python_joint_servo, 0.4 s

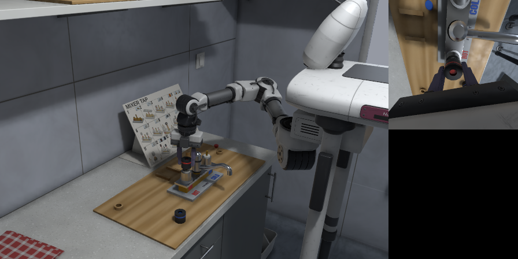R joints 53 107 -81 123 -71 88 142, 621 80 144, 0 0 -100, -94 -34 0, 39. Torso joints 597. Base. Camera -73 1123 801, 50 -78 -39, -84 -55 3
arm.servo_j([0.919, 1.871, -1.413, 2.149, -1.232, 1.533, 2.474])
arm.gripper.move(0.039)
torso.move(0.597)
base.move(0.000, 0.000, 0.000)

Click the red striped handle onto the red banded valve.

arm.servo_j([0.912, 1.856, -1.450, 2.160, -1.265, 1.510, 2.483])
arm.gripper.move(0.000)
